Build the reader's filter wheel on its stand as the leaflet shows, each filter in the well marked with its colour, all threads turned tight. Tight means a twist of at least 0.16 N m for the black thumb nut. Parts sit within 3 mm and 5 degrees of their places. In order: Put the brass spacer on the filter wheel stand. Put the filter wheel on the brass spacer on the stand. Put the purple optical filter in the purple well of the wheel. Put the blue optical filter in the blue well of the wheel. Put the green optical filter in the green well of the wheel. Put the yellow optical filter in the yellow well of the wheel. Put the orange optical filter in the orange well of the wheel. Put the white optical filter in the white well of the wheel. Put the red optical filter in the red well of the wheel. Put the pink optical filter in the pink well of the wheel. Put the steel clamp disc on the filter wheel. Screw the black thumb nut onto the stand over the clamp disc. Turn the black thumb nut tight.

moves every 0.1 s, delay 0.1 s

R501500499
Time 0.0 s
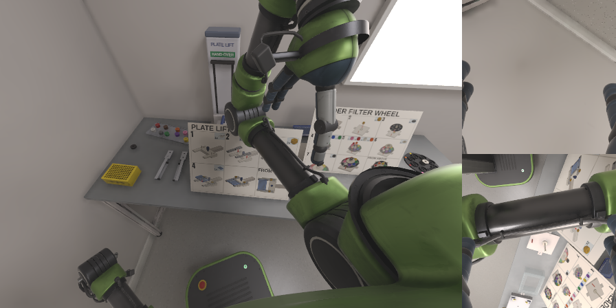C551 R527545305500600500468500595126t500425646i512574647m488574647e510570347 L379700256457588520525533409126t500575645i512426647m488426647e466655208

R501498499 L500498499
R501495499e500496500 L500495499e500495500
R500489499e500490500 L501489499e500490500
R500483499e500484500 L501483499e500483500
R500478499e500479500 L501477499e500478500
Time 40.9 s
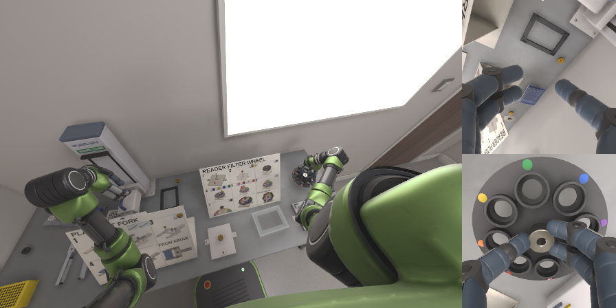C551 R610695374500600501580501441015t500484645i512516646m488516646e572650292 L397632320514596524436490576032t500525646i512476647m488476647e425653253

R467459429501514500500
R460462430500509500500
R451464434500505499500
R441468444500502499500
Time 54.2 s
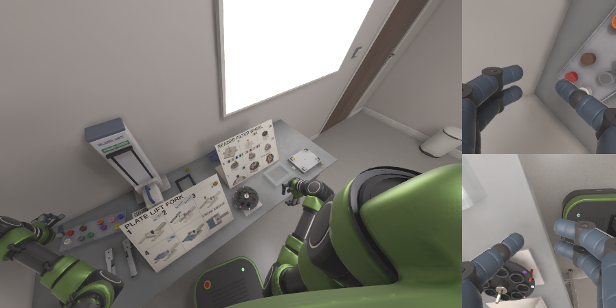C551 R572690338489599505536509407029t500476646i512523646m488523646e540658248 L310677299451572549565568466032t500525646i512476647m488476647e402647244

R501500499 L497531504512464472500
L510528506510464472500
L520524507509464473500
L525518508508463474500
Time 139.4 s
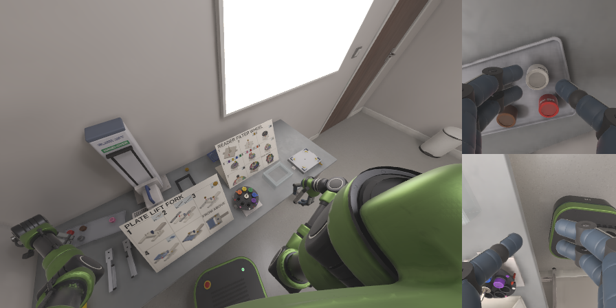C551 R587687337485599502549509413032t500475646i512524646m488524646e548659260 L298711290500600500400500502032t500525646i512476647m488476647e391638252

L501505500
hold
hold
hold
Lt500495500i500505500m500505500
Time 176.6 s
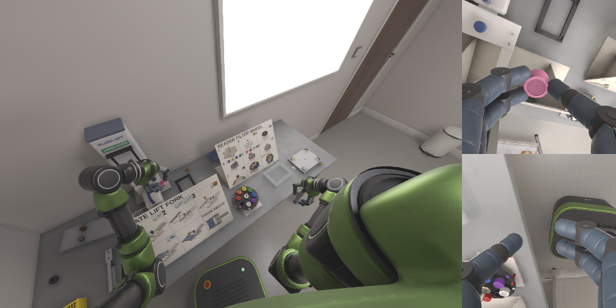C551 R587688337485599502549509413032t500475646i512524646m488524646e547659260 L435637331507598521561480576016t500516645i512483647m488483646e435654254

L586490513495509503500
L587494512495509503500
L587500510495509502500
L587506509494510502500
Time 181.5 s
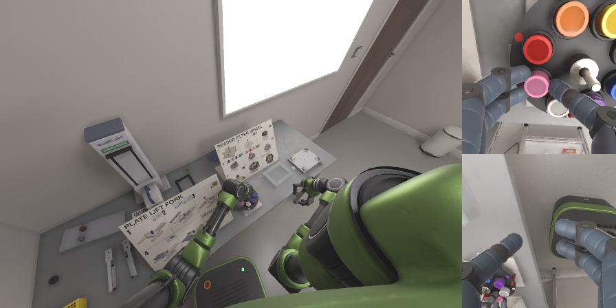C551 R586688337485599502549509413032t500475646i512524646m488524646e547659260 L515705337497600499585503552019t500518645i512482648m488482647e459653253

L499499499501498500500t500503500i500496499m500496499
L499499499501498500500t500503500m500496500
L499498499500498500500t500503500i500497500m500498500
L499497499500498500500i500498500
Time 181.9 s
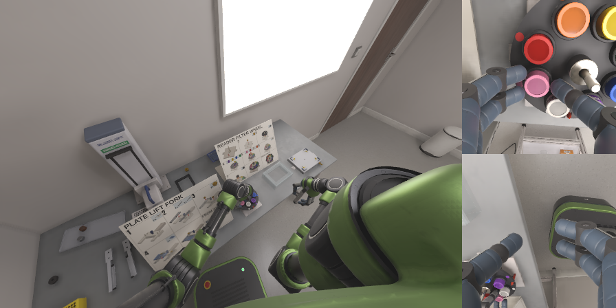C551 R586688337485599502549509413032t500475646i512524646m488524646e547659260 L515705337496600500584503554026t500521645i512479647m488478646e459653253

L500490499500500500500t500502500i500499500
L500479499500502500500
L499468494500505501500
L497460486501505501500
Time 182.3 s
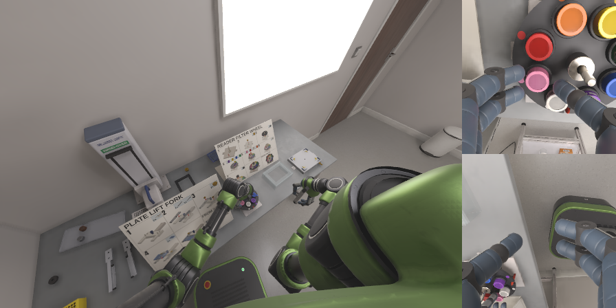C551 R586688337485599502549509413032t500475646i512524646m488524646e547659260 L515700337496600500585503553028t500523645i512478647m488478646e459653253

L493462471501506502500
L487470455501507502500
L479480442500509502500
L470487433500510501500
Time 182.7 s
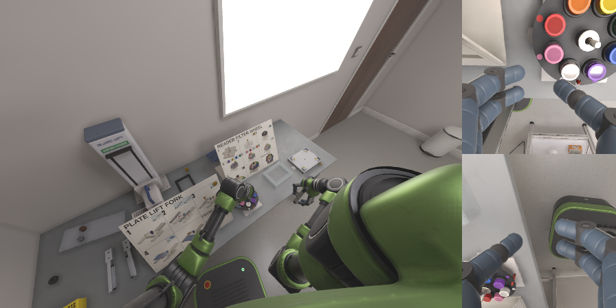C551 R586688337485599502549509413032t500475646i512524646m488524646e547659260 L512690325495600501588504547028t500523645i512478647m488478646e456656245

L461492430499511500500
L454494430499512499500
L448496433498513498500
L444496437498513497500
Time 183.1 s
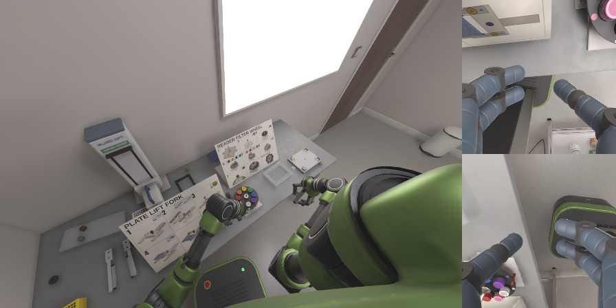C551 R586688337485599502549509413032t500475646i512524646m488524646e547659260 L499687304496600502594504535028t500523645i512478647m488478646e444659227

L440497440498513497500
L437498443499513497500
L437499444499511498500
L440500444500510498500
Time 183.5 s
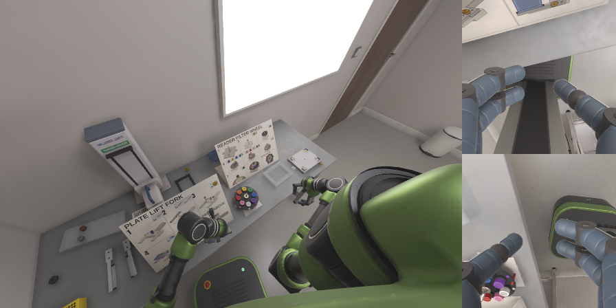C551 R587688337485599502549509413032t500475646i512524646m488524646e547659260 L480687286499600501598500522028t500523645i512478647m488478646e436656204

L448500445500508499500
L458500448501506500500
L472499459
L484500474
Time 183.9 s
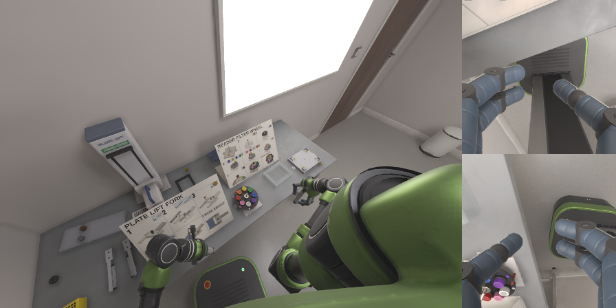C550 R587687337485599502549509413032t500475646i512524646m488524646e547659261 L466687270501600502599499515028t500523645i512478647m488478646e439649183

L493500488500501501500
hold
hold
hold
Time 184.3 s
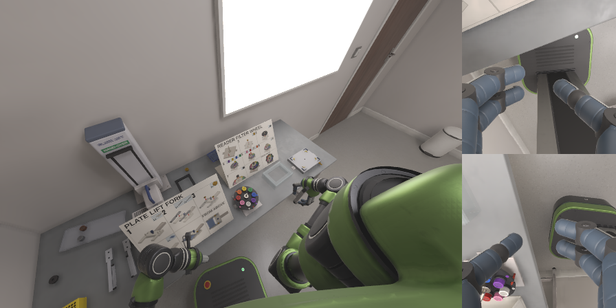C550 R586688337485599502549509413032t500475646i512524646m488524646e547659260 L464687267500600502599500514028t500523645i512478647m488478646e440647179

hold
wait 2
L500501500
hold
hold
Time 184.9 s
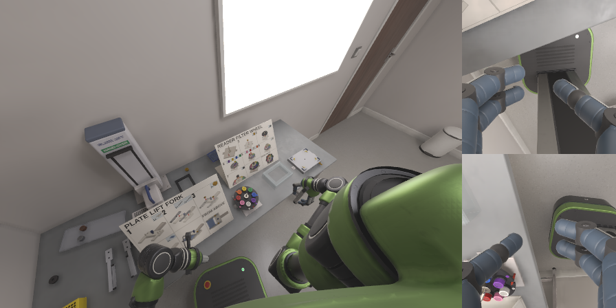C550 R586687337485599502549509413032t500475646i512524646m488524646e547659261 L464687268500600502599500514028t500523645i512478647m488478646e440647180

hold
hold
B500498500
B500496501
B500492501
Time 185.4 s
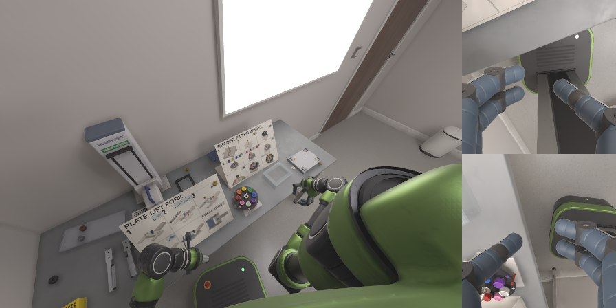C550 R587687337485599502549509413032t500475646i512524646m488524646e548659261 L464687268500600502599500514028t500523645i512478647m488478646e440647180

B501489501
B501485501
B501482502
B500478503
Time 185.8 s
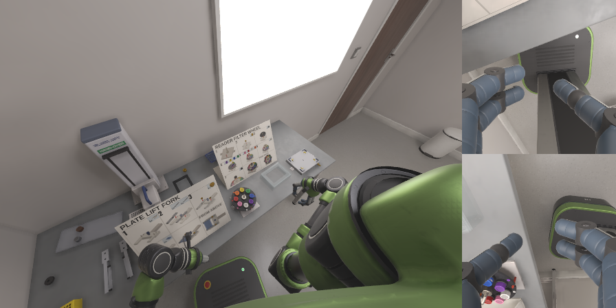C550 R587687337485599502549509413032t500475646i512524646m488524646e548659261 L464687268500600502599500514028t500523645i512478647m488478646e440647180

B501475503
B501472503
B501469503
B501465504
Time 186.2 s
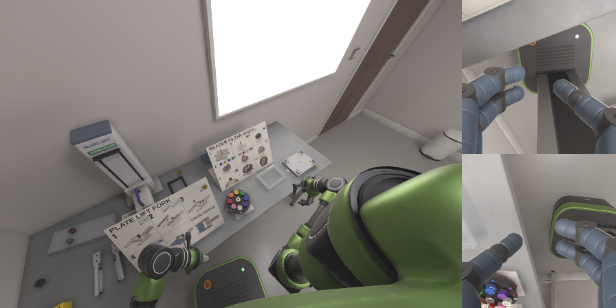C550 R587687337485599502549509413032t500475646i512524646m488524646e548659261 L464687268500600502599500514028t500523645i512478647m488478646e440647180

B502462504
B502460504
B502457504
B502454505
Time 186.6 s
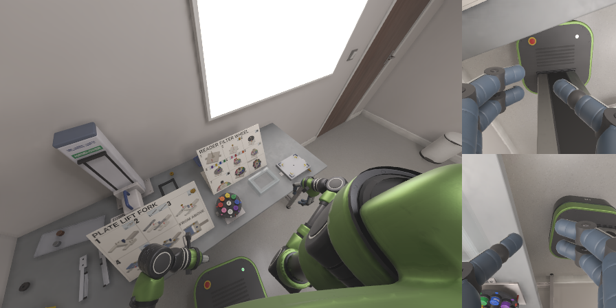C550 R587687337485599502549509413032t500475646i512524646m488524646e547659261 L464687268500600502599500514028t500523645i512478647m488478646e440647180

B502451505
B502448506
B502446506
B502444506
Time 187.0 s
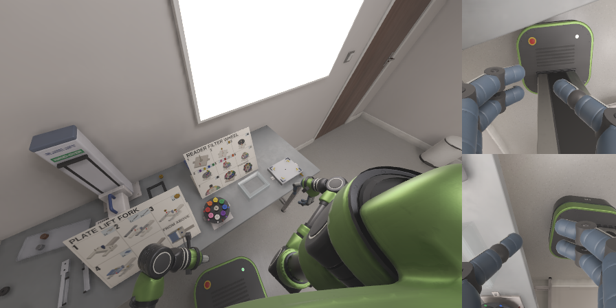C550 R587687337485599502549509413032t500475646i512524646m488524646e547659261 L464687268500600502599500514028t500523645i512478647m488478646e440647180

B502441506
B503439506
B503437507
B503435507
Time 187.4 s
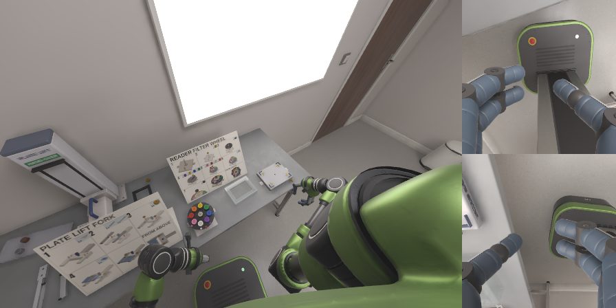C550 R587687337485599502549509413032t500475646i512524646m488524646e547659261 L464687268500600502599500514028t500523645i512478647m488478646e440647180

B503433507
B503432507
B503430508
B503428508
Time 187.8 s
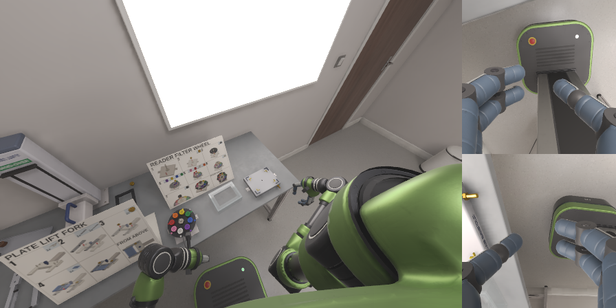C550 R587687337485599502549509413032t500475646i512524646m488524646e547659261 L464687268500600502599500514028t500523645i512478647m488478646e440647180

B503427508
B503426508
B503425508
B503425508
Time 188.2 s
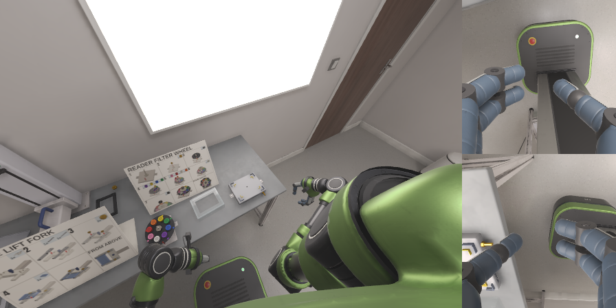C550 R587687337485599502549509413032t500475646i512524646m488524646e547659261 L464687268500600502599500514028t500523645i512478647m488478646e440647180

B504424508
B504423508
B503422508
B503423508
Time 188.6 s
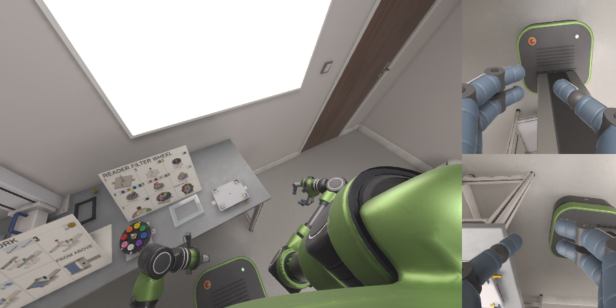C550 R587687337485599502549509413032t500475646i512524646m488524646e547659260 L464687268500600502599500514028t500523645i512478647m488478646e440647180

B504423508
B504423508
B503422508
B503423509
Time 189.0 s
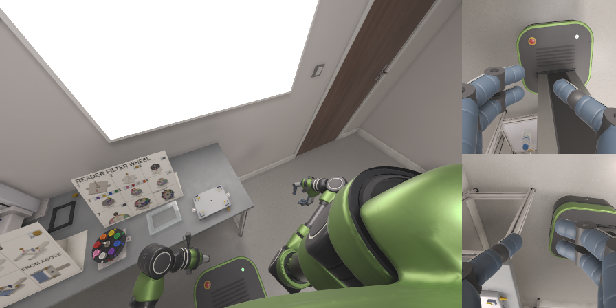C550 R587687337485599502549509413032t500475646i512524646m488524646e547659261 L464687268500600502599500514028t500523645i512478647m488478646e440647180

B503424509
B503424508
B503425507
B504426508
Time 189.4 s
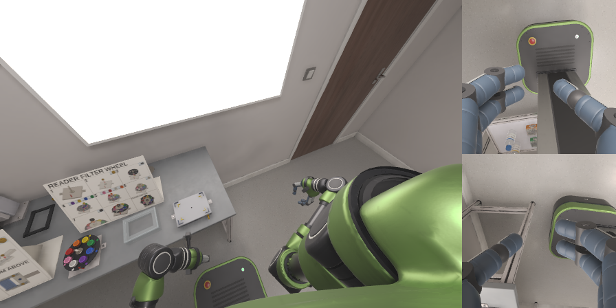C550 R586687337485599502549509413032t500475646i512524646m488524646e547659261 L464687268500600502599500514028t500523645i512478647m488478646e439647180

B504427508
B503428508
B503430507
B503432507
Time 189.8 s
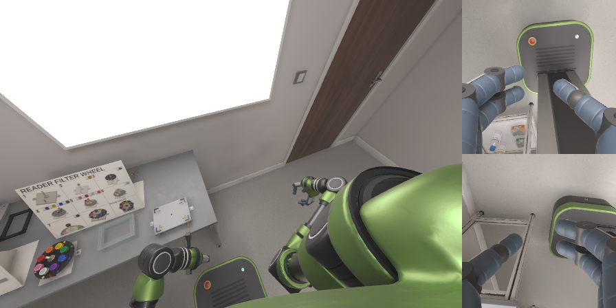C551 R586688337485599502549509413032t500475646i512524646m488524646e547659260 L464687267500600502599500514028t500523645i512478647m488478646e439647179

B503433507
B502435507
B503437507
B503439507
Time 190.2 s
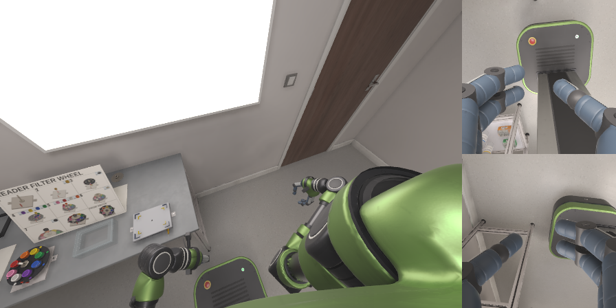C550 R586688337485599502549509413032t500475646i512524646m488524646e547659260 L464687268500600502599500514028t500523645i512478647m488478646e439647180

B503441506
B502444506
B502446506
B502448506
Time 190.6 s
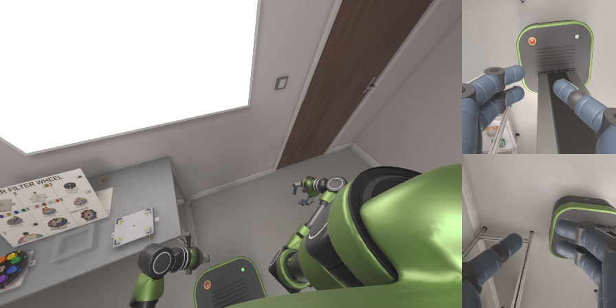C551 R586688337485599502549509413032t500475646i512524646m488524646e547659260 L464687268500600502599500514028t500523645i512478647m488478646e439647179

B502451505
B502454505
B502457505
B502459504
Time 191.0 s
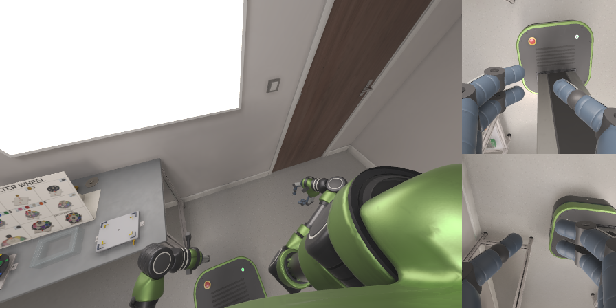C551 R586688337485599502549509413032t500475646i512524646m488524646e547659260 L464687268500600502599500514028t500523645i512478647m488478646e439647180

B501462504
B501465503
B501469503
B501472503
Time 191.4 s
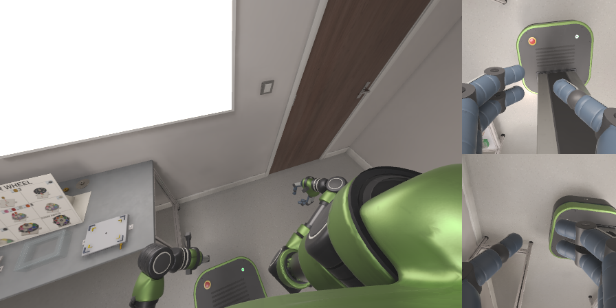C550 R586688337484599502549509413032t500475646i512524646m488524646e547659260 L464687268500600502599500514028t500523645i512478647m488478646e439647180

B501475503
B501478502
B501482502
B501485502
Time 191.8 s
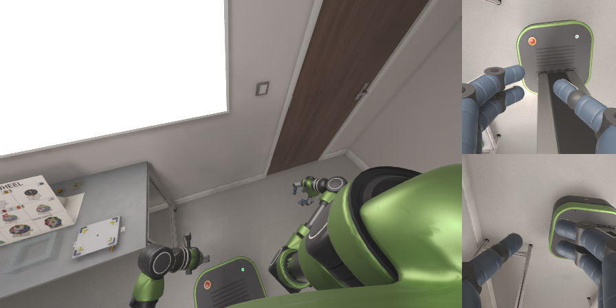C551 R586688337485599502549509413032t500475646i512524646m488524646e547659260 L464687268500600502599500514028t500523645i512478647m488478646e439647179

B501489501
B500492501
B500495501
hold
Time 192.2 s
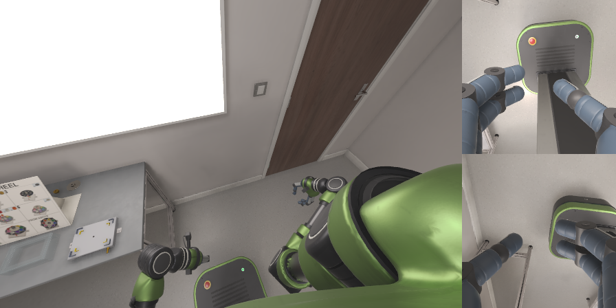C551 R586688337485599502549509413032t500475646i512524646m488524646e547659260 L464687268500600502599500514028t500523645i512478647m488478646e439647179

hold
hold
B501500500
B506500500
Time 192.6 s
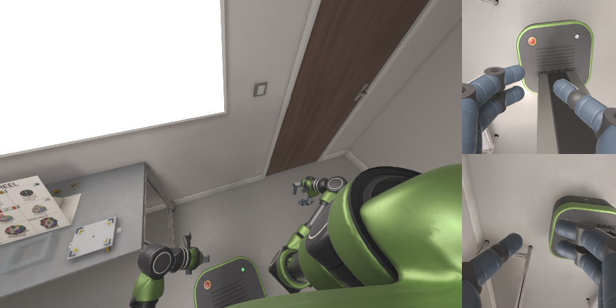C550 R587687337485599502549509413032t500475646i512524646m488524646e547659261 L464687268500600502599500514028t500523645i512478647m488478646e440647180

B513499500
B521498500
B529498500
B537498500
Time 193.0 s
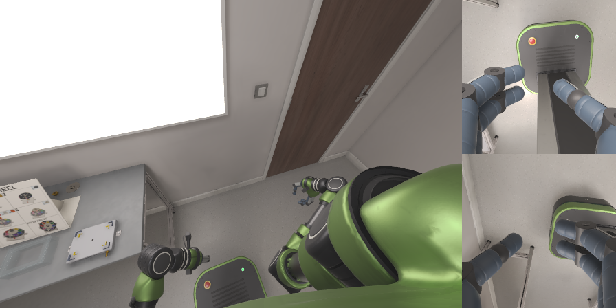C550 R586687338485599502549510413032t500475646i512524646m488524646e547659262 L464687268500600502599500514028t500523645i512478647m488478646e439647181

B544497500
B550496499
B555496499
B560496500
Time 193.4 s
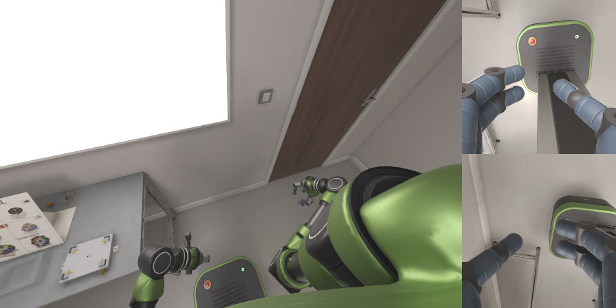C550 R586687337485599502549510413032t500475646i512524646m488524646e547659261 L464687268500600502599500514028t500523645i512478647m488478646e439647180

B564496500
B568496500
B570495499
B571495499
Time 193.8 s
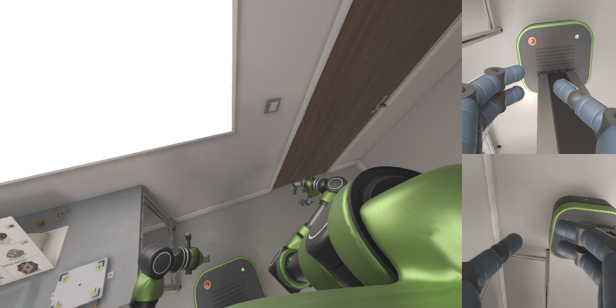C550 R586687337485599502549509413032t500475646i512524646m488524646e547659261 L464687268500600502599500514028t500523645i512478647m488478646e440647180

B571495499
B571496500
B569495500
B567495500
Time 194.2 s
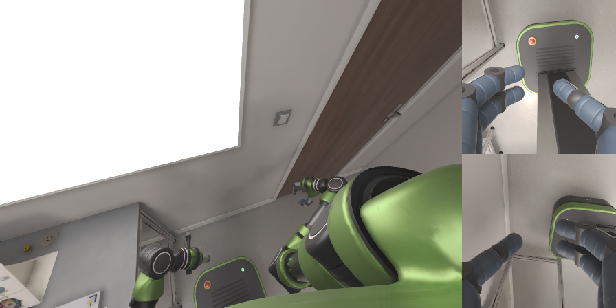C551 R586688337485599502549509413032t500475646i512524646m488524646e547659260 L464687267500600502599500514028t500523645i512478647m488478646e440647179

B563496500
B559496500
B554496499
B548497499
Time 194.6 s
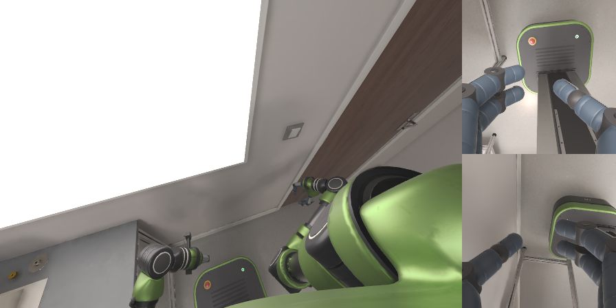C551 R587688337485599502549509413032t500475646i512524646m488524646e547659260 L464687267500600502599500514028t500523645i512478647m488478646e440647179

B542498500
B535498500
B527498500
B519498500
